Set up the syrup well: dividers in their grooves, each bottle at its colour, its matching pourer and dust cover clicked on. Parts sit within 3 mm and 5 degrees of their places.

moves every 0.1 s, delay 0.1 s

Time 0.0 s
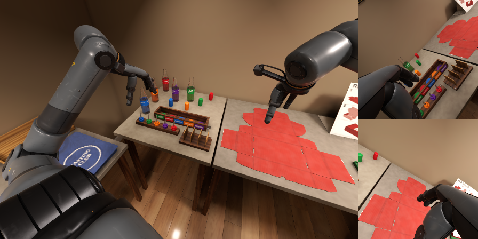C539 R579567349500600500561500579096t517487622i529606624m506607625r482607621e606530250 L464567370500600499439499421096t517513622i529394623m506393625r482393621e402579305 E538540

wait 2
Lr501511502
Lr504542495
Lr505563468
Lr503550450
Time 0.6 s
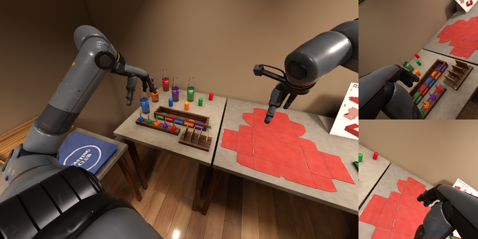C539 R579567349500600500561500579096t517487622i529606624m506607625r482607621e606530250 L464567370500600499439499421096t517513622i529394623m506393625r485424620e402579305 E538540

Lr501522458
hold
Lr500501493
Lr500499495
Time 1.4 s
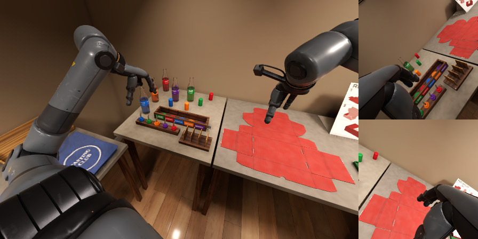C539 R579567349500600500561500579096t517487622i529606624m506607625r484589622e606530250 L464567370500600499439499421096t517513622i529394623m506393625r487460567e402579305 E538540

Rr503450449
Rr501479455
hold
Rr500500493
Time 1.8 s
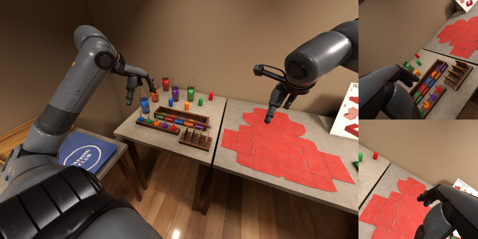C539 R579567349500600500561500579096t517487622i529606624m506607625r487540569e606530250 L464567370500600499439499421096t517513622i529394623m506393625r487460567e402579305 E538540

hold
Rr500500499
R497501500501501502500
R492503500502501506500
R487506501502502510500e502503498
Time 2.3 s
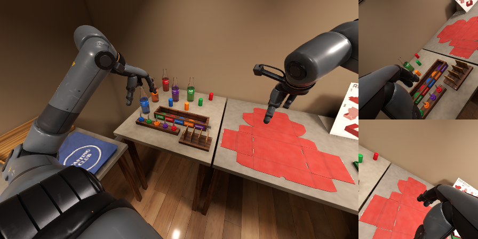C539 R577568349496600501562501579096t517487622i529606624m506607625r487540567e606531250 L464567370500600499439499421096t517513622i529394623m506393625r487460567e402579305 E538540

R483507501503504514500e502502498
R478507501504506518500e504506497
R473507500504507522500e505508496
R470506500504508526500e505511497
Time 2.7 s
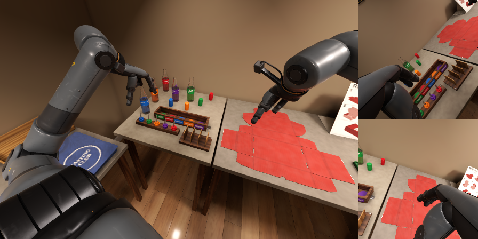C539 R567571349470595508566514574096t517487622i529606623m506607625r487540567e608533249 L464567370500600499439499421096t517513622i529394623m506393625r487460567e402579305 E538540

R467504499503511530500e506511495
R465501498501514534500e506512495
R464497498499516538500e506512494
R465492498497518541500e506514494
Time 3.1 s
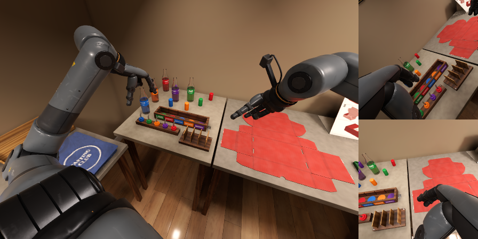C539 R550570349430569520564547561096t517487622i529606623m506607625r487540567e610538246 L464567370500600499439499421096t517513622i529394623m506393625r487460567e402579305 E538540

R469488499494521544500e507515492
R474484499490523548500e508516490
R481481500486525551500e508518489
R488480502482527553500e508518489
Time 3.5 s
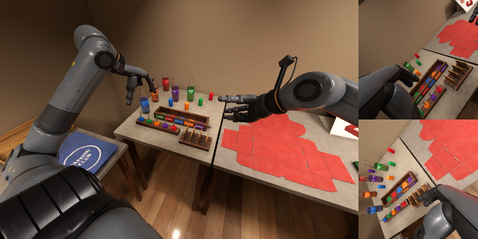C539 R537561350411514544530590532096t517487622i529606623m506607625r487540567e613544243 L464566370500600499439499421096t517513622i529394623m506393625r487460567e402579305 E538540

R497481504477527555500e507518490
R507481507474528558500e506519489
R517480509472529561500e506520487
R528472512474530565500e506518485
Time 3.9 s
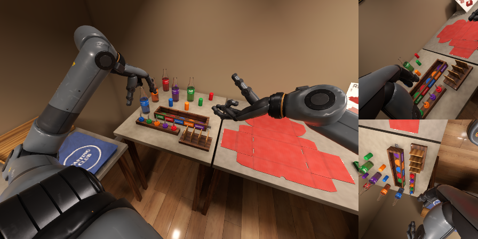C539 R541551354448473581451587498096t517487622i529606623m506607625r487540567e616552238 L464567370500600499439499421096t517513622i529394623m506393625r487460567e402579305 E538540

R541463514479530564500e505514487
R551456513486529558500e505509486
R556454508492528551500e504508488
R559459502493527546500e503507490
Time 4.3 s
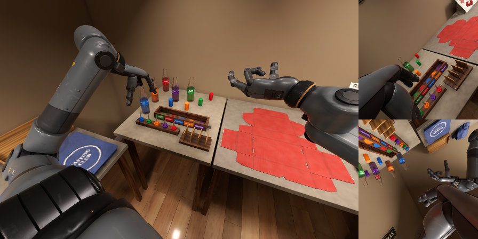C539 R564533360514478597403517518096t517487622i529606623m506607625r487540567e618555232 L464567370500600499439499421096t517513622i529394623m506393625r487460567e402579305 E538540

R560469496493526543500
R557482491492525541500
R552494486491524539500e502505492
R547505482489522537500e502506491
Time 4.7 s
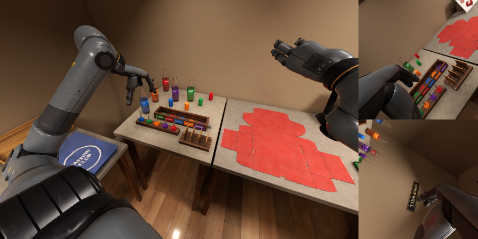C539 R590526357552514584424464554096t517487622i529606623m506607625r487540567e619557228 L464567370500600499439499421096t517513622i529394623m506393625r487460567e402579305 E538540

R540517480487521537500e502503492
R533527478485520537500
R527535477484520537500
R521540475484520536500
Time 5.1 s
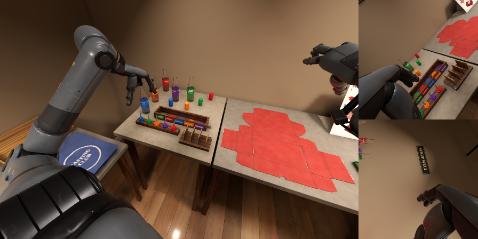C539 R605537348554557562465448578096t517487622i529606623m506607625r487540567e620557224 L464567370500600499439499421096t517513622i529394623m506393625r487460567e402579305 E538540

R514543474484519534500e502501491
R509541474484518530500
R505536474485517526500
R501532475486516523500e501500494
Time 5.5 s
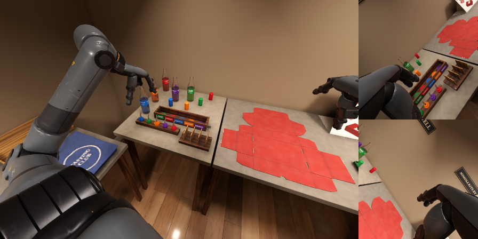C539 R609558334526592528517467593096t517487622i529606623m506607625r487540567e621559220 L464566370500600499439499421096t517513622i529394623m506393625r487460567e402579305 E538540

R500526478487514519500
R499521481489512514500
R499515484492509511500
R499510488494506507500
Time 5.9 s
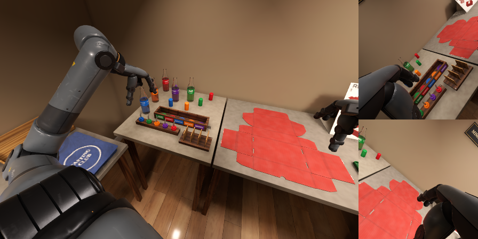C539 R609568325508599511538487591096t517487622i529606623m506607625r487540567e621560218 L464567370500600499439499421096t517513622i529394623m506393625r487460567e402579305 E538540

R499506493496504504500
R499503497498502502500
hold
hold
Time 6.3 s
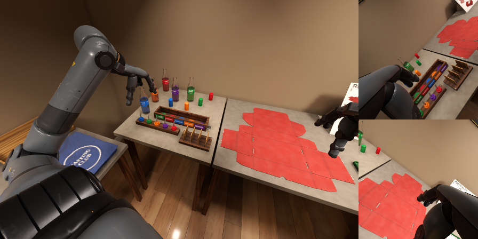C539 R608571322502600505544494590096t517487622i529606623m506607625r487540567e622560217 L464567370500600499439499421096t517513622i529394623m506393625r487460567e402579305 E538540

B500500501
B500500505
B500500513
B500500523
R499499501 L498500500 B500500533
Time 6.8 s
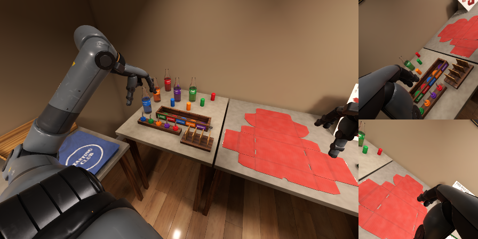C539 R608571323502600506544494590096t517487622i529606623m506607625r487540567e621560216 L463567370500600499439499421096t517513622i529394623m506393625r487460567e402579306 E538540

B500500540
R498500501 B500500546
B500500552
B500500558
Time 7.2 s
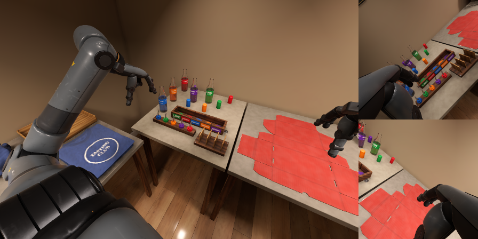C539 R608571323502600505544494590096t517487622i529606623m506607625r487540567e621560218 L463567370500600499439499421096t517513622i529394623m506393625r487460567e402579305 E538540

R500499500 L499500499 B500500564
B500500569
B500500574
R499500500 B500500577
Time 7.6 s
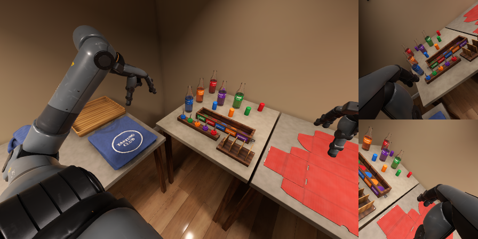C539 R608571323502600505544494590096t517487622i529606623m506607625r487540567e621560218 L463567370500600499439499421096t517513622i529394623m506393625r487460567e402579304 E538540

R499500500 B500500579
B500500581
B500500582
B500500582
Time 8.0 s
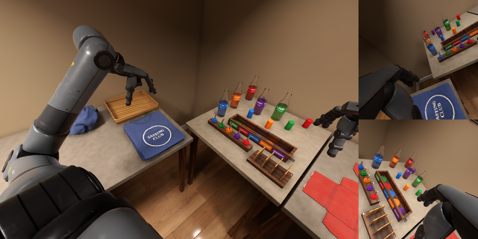C539 R608571323502600505544494590096t517487622i529606623m506607625r487540567e621560218 L463567370500600499439499421096t517513622i529394623m506393625r487460567e402580304 E538540

B500500580
B500500578
B500500575
B500500572
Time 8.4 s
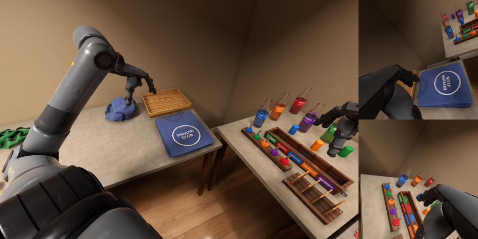C539 R608571323503600505544494590096t517487622i529606623m506607625r487540567e621560218 L463567370500600499439499421096t517513622i529394623m506393625r487460567e402580304 E538540

B500500568
B500500562
B500500556
R501500499 B500500549
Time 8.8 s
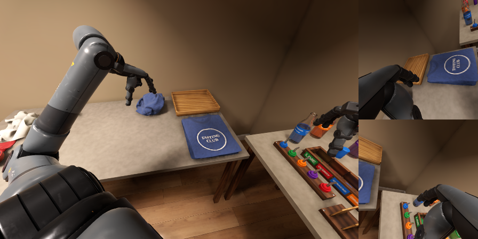C539 R608571323503600505544494590096t517487622i529606623m506607625r487540567e622560218 L463567370500600499439500421096t517513622i529394623m506393625r487460567e402580304 E538540

B500500542
L501499500 B500500535
R501500499 B500500527
L501500500 B500500519
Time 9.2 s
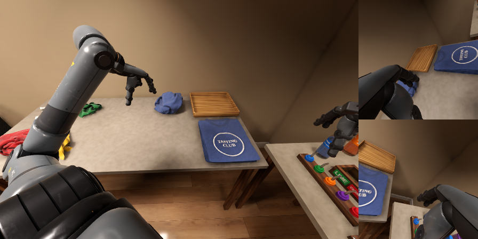C539 R608571323503600505544494590096t517487622i529606623m506607625r487540567e621560216 L463567370500600499439500421096t517513622i529394623m506393625r487460567e403579306 E538540

R501500499 B500500510
L502500499 B502500503
R501500499 B509500500
B519500499
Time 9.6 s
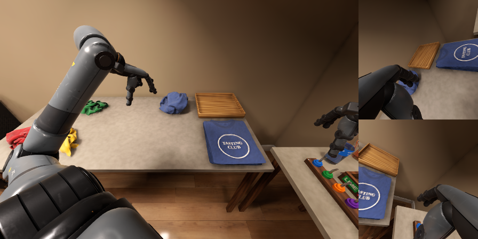C539 R608570323503600506544494590096t517487622i529606623m506607625r487540567e622560218 L464567370500600500439500421096t517513622i529394623m506393625r487460567e403579306 E538540

L502501503 B530500499
B541500499
B550500500
B556500500
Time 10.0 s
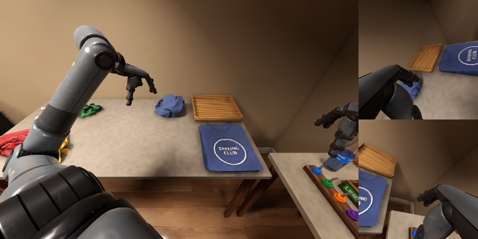C539 R608570323503600506544494590096t517487622i529606623m506607625r487540567e622560218 L464567370500600500439500421096t517513622i529394623m506393625r487460567e402579305 E538540

B561500500
B564500500
B564500500
B562500500
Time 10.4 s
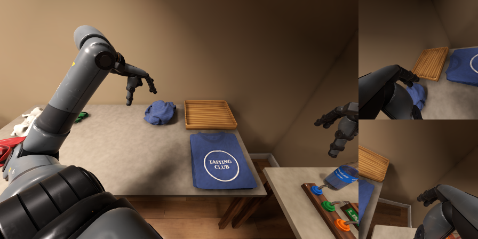C539 R608571323503600506544494590096t517487622i529606623m506607625r487540567e621560217 L464567370500600499439499421096t517513622i529394623m506393625r487460567e402579305 E538540

B559500500
B553500500
B545500500
B536500499
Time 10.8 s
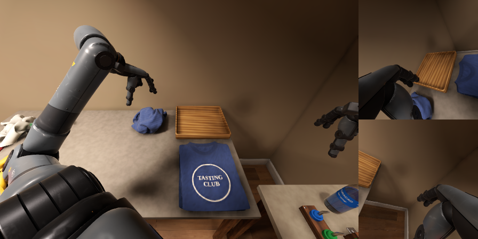C539 R608571323502600505544494590096t517487622i529606623m506607625r487540567e619560215 L463567370500600499439499421096t517513622i529394623m506393625r487460567e400579302 E538540

B526500499
B515500500
B505500499
B500500494
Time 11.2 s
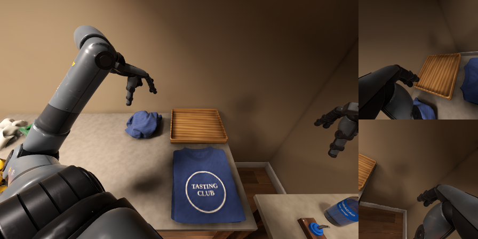C539 R608571323502600505544494590096t517487622i529606623m506607625r487540567e621560217 L463567369500600499439499421096t517513622i529394623m506393625r487460567e401579304 E538540

B499500485
B499500475
R503501500 L503500501 B500500466
B500500458
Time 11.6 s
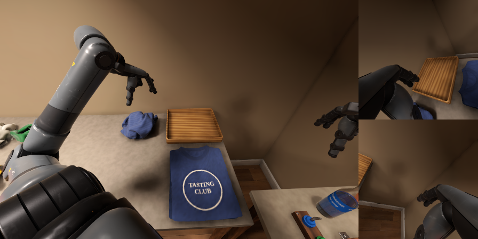C539 R608570323503600505544494590096t517487622i529606623m506607625r487540567e622560219 L464567370500600499439500421096t517513622i529394623m506393625r487460567e401579304 E538540

L502499500 B500500451
B500500445
R500499498 L500500499 B500500439
B500500434
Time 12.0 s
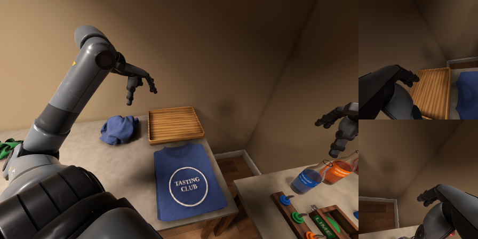C539 R608570322503600505544494590096t517487622i529606623m506607625r487540567e622560220 L464567370500600499439500421096t517513622i529394623m506393625r487460567e400579303 E538540

L501500500 B500500429
B500500424
B500500421
R500500499 B500500419
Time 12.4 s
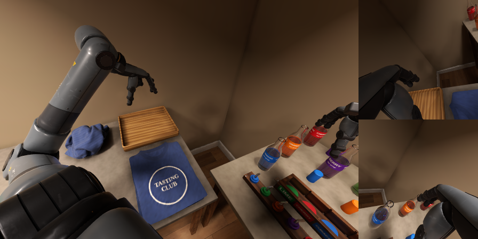C539 R608571322503600505544494590096t517487622i529606623m506607625r487540567e622560217 L464567370500600499439499421096t517513622i529394623m506393625r487460567e402579305 E538540

B500500419
B500500419
B500500420
B500500422
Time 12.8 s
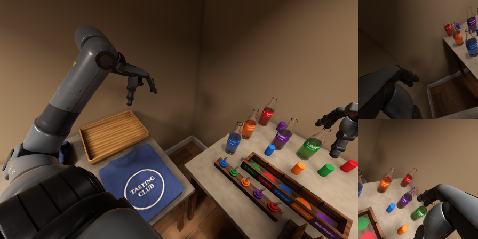C539 R608571322502600505544494590096t517487622i529606623m506607625r487540567e621560217 L464567370500600499439499421096t517513622i529394623m506393625r487460567e402579305 E538540

B500500425
B500500428
B500500433
B500500439
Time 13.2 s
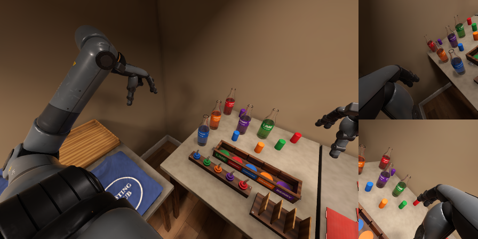C539 R608571322502600506544494590096t517487622i529606623m506607625r487540567e622560220 L464567370500600499439499421096t517513622i529394623m506393625r487460567e400579303 E538540

B500500446
B500500453
B500500461
L499500500 B500500469
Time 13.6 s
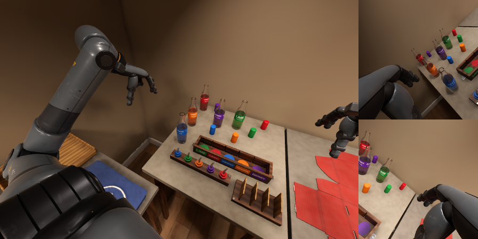C539 R608571322502600506544494590096t517487622i529606623m506607625r487540567e621560217 L464567370500600499439499421096t517513622i529394623m506393625r487460567e402579305 E538540

R499500501 B500500477
L498500500 B500500485
R498499501
hold
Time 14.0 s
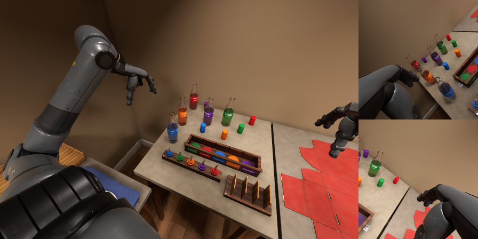C539 R608571323502600506544494590096t517487622i529606623m506607625r487540567e621560217 L464567370500600499439499421096t517513622i529394623m506393625r487460567e402579305 E538540

L499500500
R500500500
hold
hold
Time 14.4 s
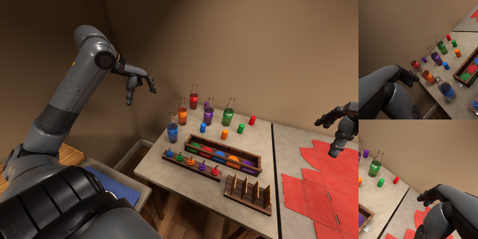C539 R608570323503600506544494590096t517487622i529606623m506607625r487540567e622560217 L464567370500600499439499421096t517513622i529394623m506393625r487460567e402579305 E538540

R496500497500495500500t500505501i500496501m500495500
R491501494500489500500t500510502i499490501m500489500
R488507492500485500500t500514502i499488501m500488500
R487513491500482500500t500511501i499488500m500488500
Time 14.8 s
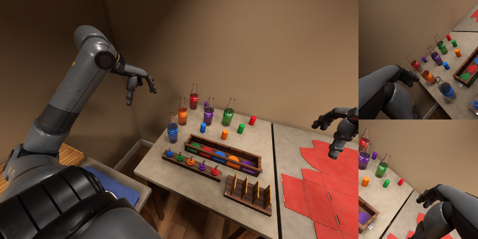C539 R606571321502600506533494594089t517493623i528598625m506599625r487540567e622560215 L464567370500600499439499421096t517513622i529394623m506393625r487460567e402579305 E538540

R487517490500481501500t500507500i499489500m500488500
R487518491500481501500i499489500m500488500
R487519492500481500500t500504498i499489500m500488500
R488519492500481500500t500509499i499489500m500488500
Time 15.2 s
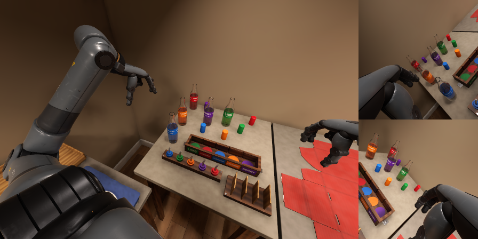C539 R599580317500600506501494600061t517504624i527581625m506582625r487540567e622565207 L464567370500600499439499421096t517513622i529394623m506393625r487460567e402579305 E538540

R488519491500481501500t500511500i499488500m500488500
R488519491500482501500t500512500i499488500m500488500
R488519492500482500500t500511500i499489500m500489500
R488519493500481500500t500510500i499494500m500495500
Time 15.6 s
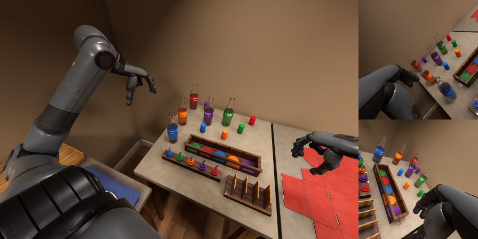C539 R594587313498600506476494597036t517516624i525568625m506568625r487540567e621568204 L464567370500600499439499421096t517513622i529394623m506393625r487460567e402579305 E538540

R489520493500481500500t500510500i500497500m500496500
R489520493500481500500t500501500i500498500m500499500
R489521493500481501500t501509498i499493498m500493498r500500498
R490520493500481501500t500502500i500499500m500499500r500500499
